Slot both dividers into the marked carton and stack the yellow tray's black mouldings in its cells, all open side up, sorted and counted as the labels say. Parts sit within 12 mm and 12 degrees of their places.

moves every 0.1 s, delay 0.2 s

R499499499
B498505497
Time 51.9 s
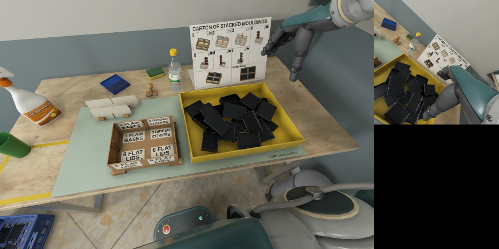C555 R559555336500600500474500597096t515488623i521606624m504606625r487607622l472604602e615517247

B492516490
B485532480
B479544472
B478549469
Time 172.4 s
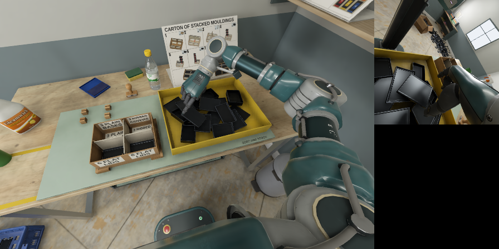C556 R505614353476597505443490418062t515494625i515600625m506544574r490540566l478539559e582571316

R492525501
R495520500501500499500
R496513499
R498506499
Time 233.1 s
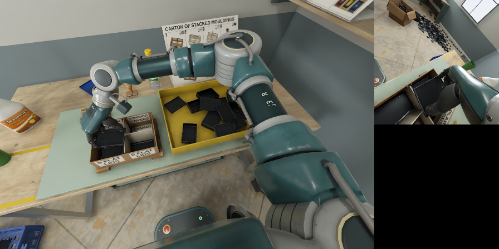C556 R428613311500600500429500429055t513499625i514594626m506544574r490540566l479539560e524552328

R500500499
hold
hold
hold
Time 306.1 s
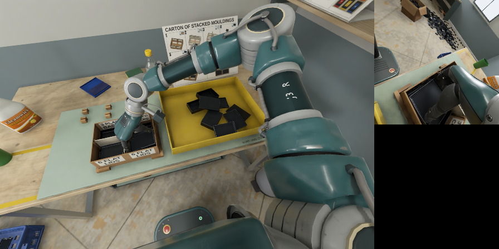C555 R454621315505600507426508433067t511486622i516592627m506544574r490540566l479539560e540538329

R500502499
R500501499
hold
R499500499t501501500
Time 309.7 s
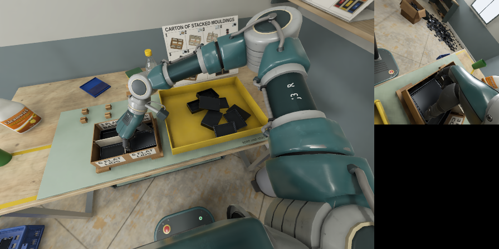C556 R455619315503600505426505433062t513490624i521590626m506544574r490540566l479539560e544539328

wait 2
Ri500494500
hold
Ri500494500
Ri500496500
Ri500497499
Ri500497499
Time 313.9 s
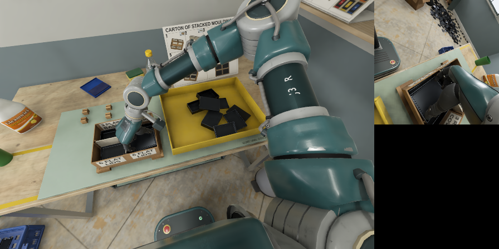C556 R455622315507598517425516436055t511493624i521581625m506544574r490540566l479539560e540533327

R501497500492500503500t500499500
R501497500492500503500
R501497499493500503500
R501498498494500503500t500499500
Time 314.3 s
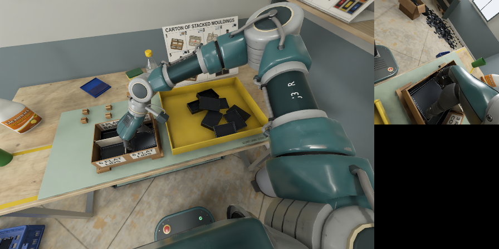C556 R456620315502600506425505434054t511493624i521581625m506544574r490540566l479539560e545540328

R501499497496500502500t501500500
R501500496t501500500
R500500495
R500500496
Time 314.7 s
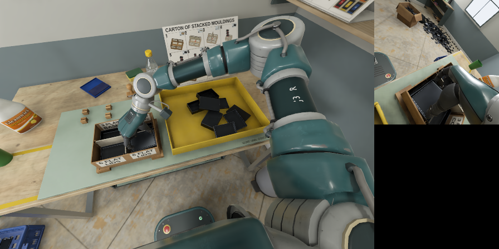C556 R456619314499600499425498434054t510493624i521581625m506544574r490540566l479539560e548543329

R500500497
hold
hold
hold
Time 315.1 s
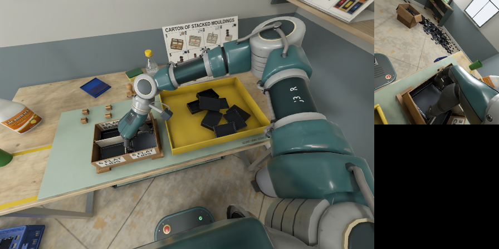C556 R456619313499600499425498434053t511494624i521581625m506544574r490540566l479539560e548543328

hold
hold
hold
R499489499t504506500i495514500
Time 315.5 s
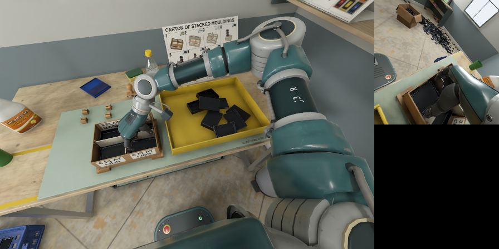C556 R456619313499600499425498434054t511494624i521581625m506544574r490540566l479539560e548543328

R502479501500499500500t504501500i494519500e505489498
R514475510501495501500e515491497
R528481520502491501500e525499496
R538489529503488502500i499501500e532506495
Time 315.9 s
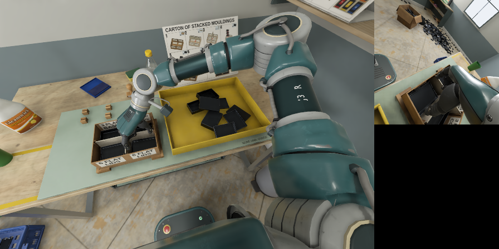C556 R458613315498600499426498432060t515496624i516598625m506544574r490540566l479539560e551540328

R542497532503487502500e531508494
R544501532503486502500e527508494
R543501532504486501500
R543500532504486501500
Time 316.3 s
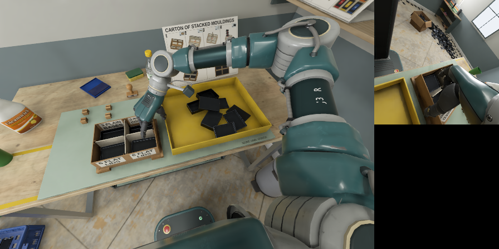C556 R477611329493600503441499419062t515495624i515599625m506544574r490540566l479539560e563542325

R544501533504486501500
R544502533504486500500e514504495
R543501533504486500500e512502495
R543500532505486500500e510502496
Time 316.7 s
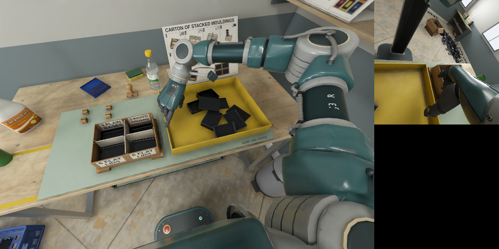C556 R494611342490599508458503409062t515495624i515599625m506544574r490540566l479539560e571545322

R544500533505486501500e508502497
R544501533505487500500e506500497
R542502532505487500500
R537505528505487500500
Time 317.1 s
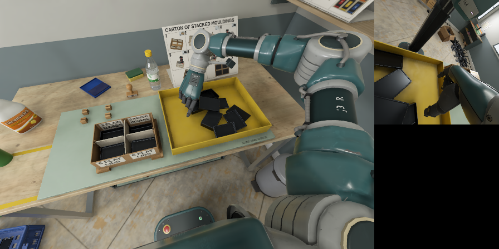C556 R512611356486598512476508403062t515495624i515599625m506544574r490540566l479539560e575545321

R531508523504489500500
R519507513503493499500
hold
hold
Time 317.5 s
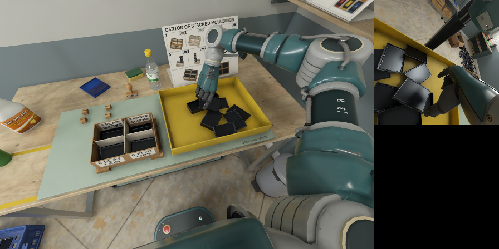C556 R523614364484598515488513401062t515495624i515599625m506544574r490540566l479539560e576547320

R498499499
hold
R498506502501500499500
R497517506502501498500e490504505
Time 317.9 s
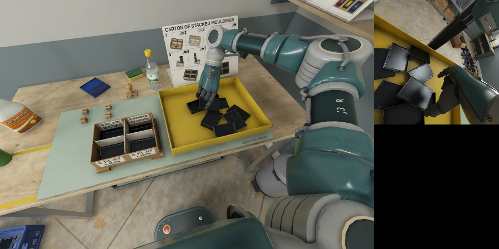C556 R523614365484598515489513402062t515495624i515599625m506544574r490540566l479539560e576547320

R495526509503501498500
R495529509
R496526506
R497518503501500500500
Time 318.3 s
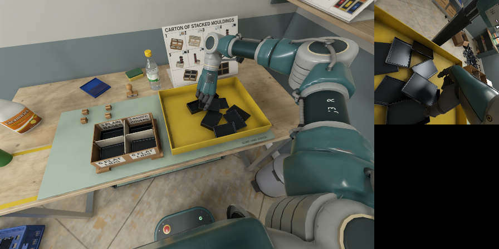C556 R521624369487598518488516402062t515495624i515599625m506544574r490540566l479539560e572551322

R498510501
hold
R499500499
hold
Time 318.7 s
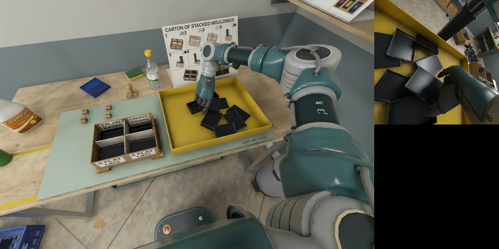C556 R521628369487597518488517402062t515495624i515599625m506544574r490540566l479539560e570554323

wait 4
R500499498
hold
hold
hold
Rt500506500i500494500
Rt500512500i500488500
Rt500512500i500488500
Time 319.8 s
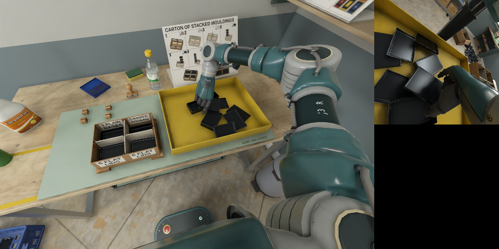C556 R521628369487597518488517402060t515496624i515598625m506544574r490540566l479539560e570554323

Rt500511500i500489500
Rt500502500i500498500
Rt500506500i500494500m500500499r500500499l500500499
Rt501511500i501489500m500500497r500500497l501500497
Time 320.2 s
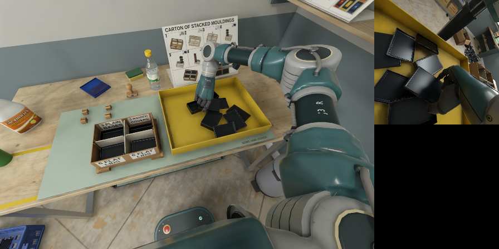C556 R521628369487597518488517402045t515506624i515587625m506544574r490540566l479539560e570554323

Rt501513500i501487500
Rt500514500i501486500m500500497r500500497
Rm500500497r500500497l501500497
Rm500500497
Rm500500497r500500497
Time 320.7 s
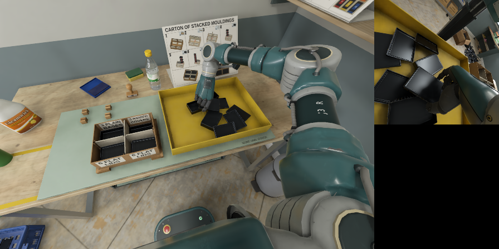C556 R521628369487597518488517402043t515507625i515586626m506544570r490540562l479539556e570554323

Rt501514499m500500497r500501497l500500498
R500497499
R501490497m500500497r500501497l500501498
R501480496500501500500
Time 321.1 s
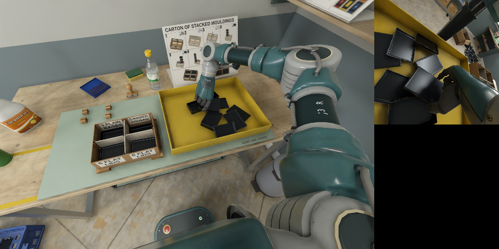C556 R521628369487597518488517402043t515507624i515587626m506544567r490540559l479539554e570554323

R497470499500506499500i501486499m500500497r500501498e502487499
R492466503499512498500m500501498l500501499e496484501
R487474504498520497500e494489502
R485487504498526497500m500501499r499501499l500501499e496495501
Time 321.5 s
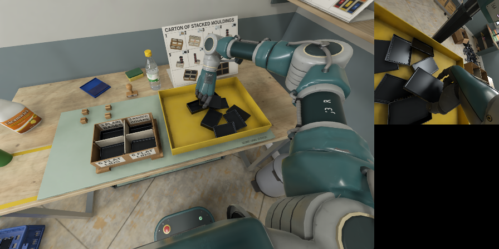C556 R520618370489598519480517403043t515507624i515586625m506544564r490541557l479540552e572549323

R485496504499529497500e497497501
R485497504500529497500
R484496503501529497500
R485497503502529497500
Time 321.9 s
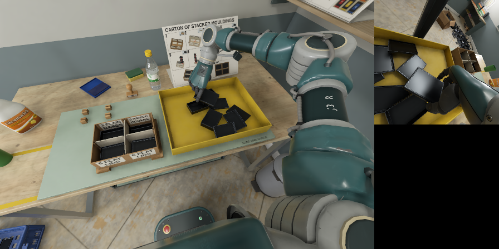C556 R515614372501598518447516417044t515507624i515586625m506545563r490542556l478541551e571546323

R485497503503529497500
R485497503504529497500e503492498
R484497503505529497500e501487498
R484497503506529498500e500485498
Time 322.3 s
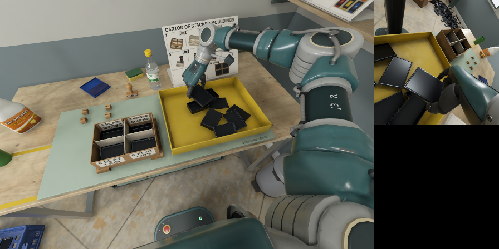C556 R509613374515597518416522450044t515507624i515586625m506545563r490542556l478541551e572544322

R484497503507529498500
R485496503508529497500
R485496503508528497500
R485496504509528497500
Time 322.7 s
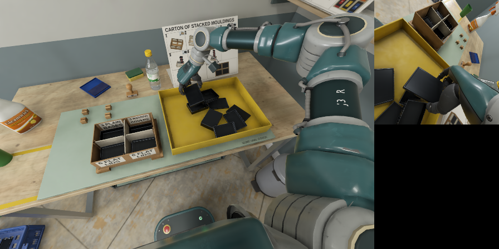C556 R504613375525595518405528484044t515507624i515586625m506545563r490542556l478541551e571537321

R484497504510528497500e485484502
R484497503511528497500e485490503
R484497503512527497500e484498505
R484497503512527497500e482502506
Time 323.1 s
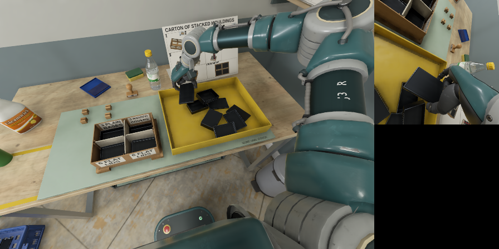C556 R498612377538591518410532529044t515507624i515586625m506545563r490542556l478541551e566531322

R484497503513527497500
R483497503514527497500
R483497503515526497500
R484497503516525497500
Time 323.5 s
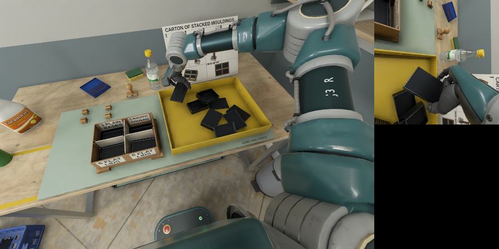C556 R492611379549586517429528565044t515507624i515586625m506545563r490542556l478541551e556530324

R485498503517525497500e463507506
R484498503517525497500e461513506
R483502502517524497500
R482506502517522497500e456520503
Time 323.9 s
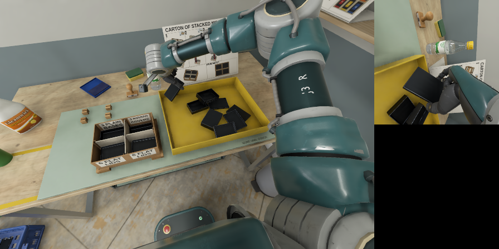C556 R488610381558580516454515587044t515507624i515586625m506545563r490542556l478541551e542531327

R485516499513515497500e467531504
R488521497507507499500e482533504
R487514495502502499500e489526502
R480499494e485513499
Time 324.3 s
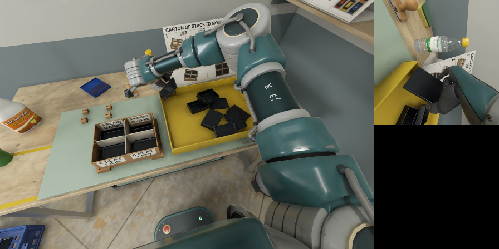C556 R483616382564575516475501597044t515507624i515586625m506545563r490542556l478541551e529541328

R474489492
R472486491
R471488491
R470493491
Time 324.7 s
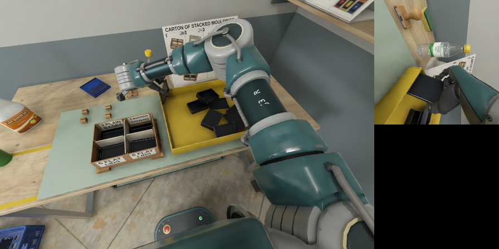C556 R472612379565575516475501597044t515507624i515586625m506545563r490542556l478541551e522544327

R470500490
R470505490
R471509490e476523493
R471512491
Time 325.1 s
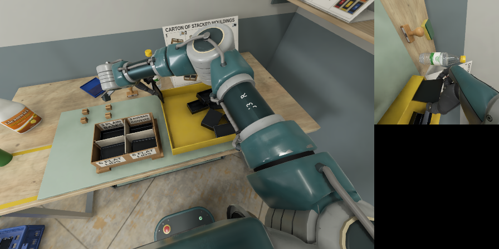C556 R460613376565574516475501597044t515507624i515586625m506545563r490542556l478541551e512546325

R470513490500500501500
R468513490e474537486
R474520491e480546486
R484531493500500502500e485544488
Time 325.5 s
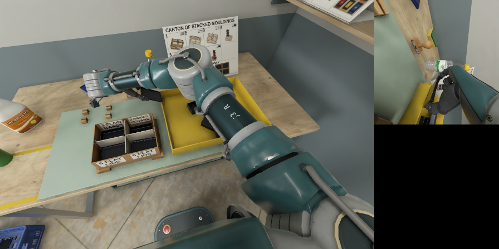C556 R448619373564575516475501597044t515507624i515586625m506545563r490542556l478541551e502558321

R489530496499500507500e497533492
R492525496497500513500e508525499
R494520497496500518500e518518505
R496519498495500520500
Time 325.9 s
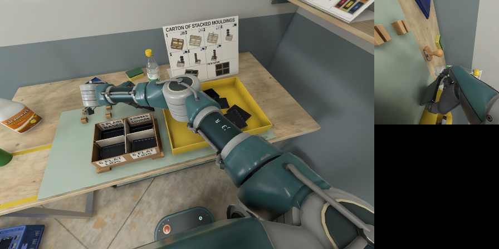C556 R443629372557581514475501597044t515507624i515586625m506545563r490542556l478541551e500572317

R498517499494500524500
R501515499493500526500
R502509500495500518500
hold
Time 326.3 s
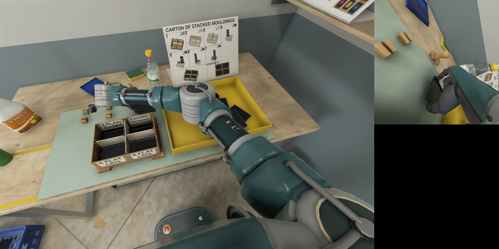C556 R441636371529595508475500597044t515507624i515586625m506545563r490542556l478541551e513578321

hold
R499499498500500500500
hold
hold
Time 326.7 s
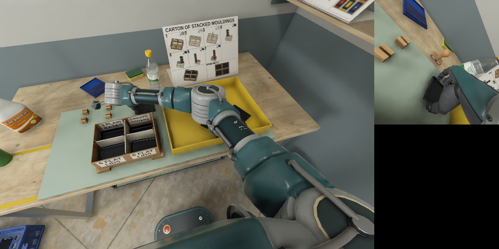C556 R441637371523597506475500597044t515507624i515586625m506545563r490542556l478541551e515579322

Rt501507500i500493500
Rt501500500i500499500
Rt500499500i500501500
Rt500498500i500502500
Ri500502500
Rt500498500i500503500
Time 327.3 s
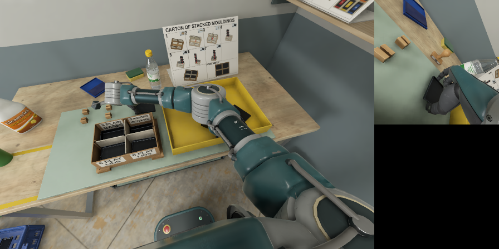C556 R441637371523597506475500597047t515505624i515588625m506545563r490542556l478541551e515579322

Rt500493500i500507500m500499504r500500503l500500502
Rt500494500i500506500m500498507r500499504l500499503
Rm500499508r500498508l501498506
Rm500500506l501498505
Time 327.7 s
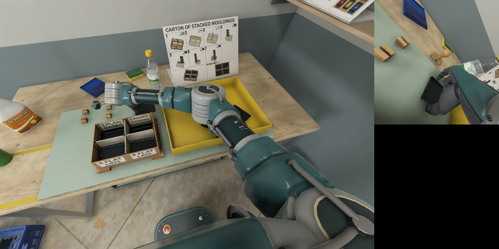C556 R441637371523597506475500597055t515499624i515595625m506544566r490542558l478541553e515579322

Rm500500505l500500503
Rr500500502l500500502
R500493499r500500502l500500502
R500481499
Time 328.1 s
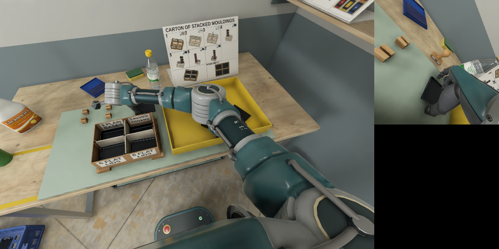C556 R441637371523597505475500597056t515498624i515595625m506543573r490540564l478540558e516579322

R500477500
R500486499
R500496499
hold
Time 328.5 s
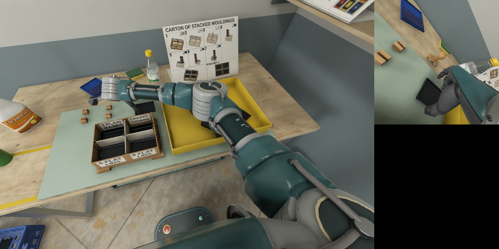C556 R441631371523597506475500597056t515498624i515595625m506543574r490540566l478539559e516576323

hold
R502488499502510503500t500506500i500494500
R505478500503520506500t500512500i500488500
R506480500504527508500t500506501i500495501e491495499
R507492500504530508500t500517500i501483500m500500498r500501498l501500498e487498497
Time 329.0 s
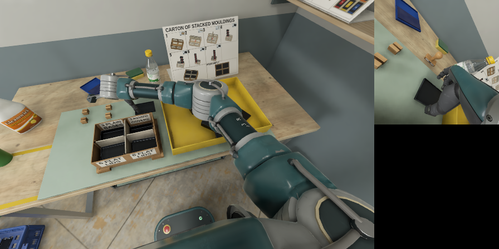C556 R442625371519598504492497600044t515506624i515587625m506543574r490540566l478539559e516575323

R507498500503532507500t499502500i500497500m500500501r500501500l501500500e484501494
R507499500502533507500t500501499i500499499m500500501e483494495
R507500500502533507500i500505500r500500501e482487496
R508499501502533507500t500499500i500502500e482484497
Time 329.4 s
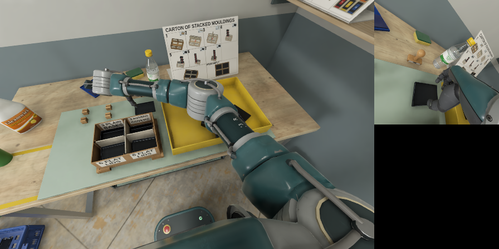C556 R445625371509600502537495593037t515511624i515583625m506543574r490541566l479539559e511574322

R508499501500533507500e482489494
R507499500499530507500e482494494
R505499499499520504500
hold
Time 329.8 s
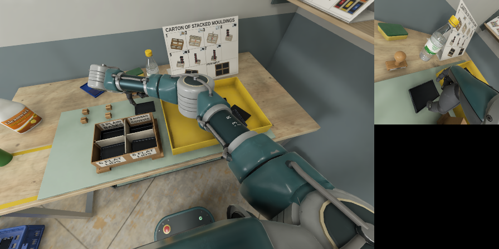C556 R447625372500600499573500569038t515511625i515584626m506543574r490541566l479539559e504570320

R501499499
hold
hold
R498511498
R498523498501500500500
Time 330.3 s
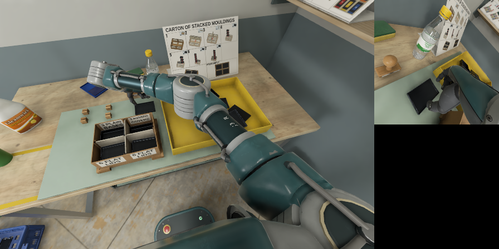C556 R448624372500600499575501566038t515511625i515584626m506543574r490541566l479539559e503570320

R498530497
R499528498
R500521498
R500512499
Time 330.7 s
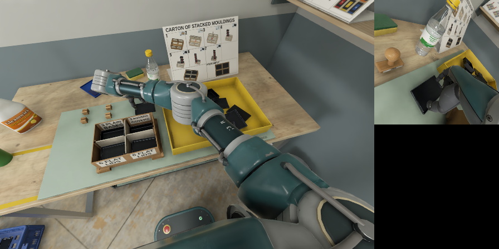C556 R447635372500600500575500566038t515511625i515584626m506543574r490541566l479539559e501575317

R500505499
hold
hold
R500501499500501500500
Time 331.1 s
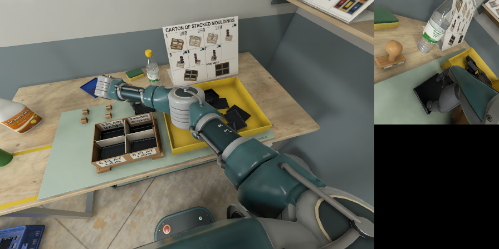C556 R447638372500600500575500566038t515511625i515584626m506543574r490541566l479539559e500576316

Rt501499500
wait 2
Rt500492501i499502500
Rt499493501i499508499
hold
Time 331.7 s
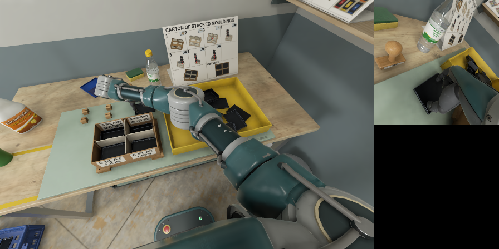C556 R446638372499600500575500566039t514510625i515584626m506543574r490541566l479539559e500576316

Rt497492500i499507500
Rt497489499i500503500
Rt496485497i500502500
Rt495482495i500503500
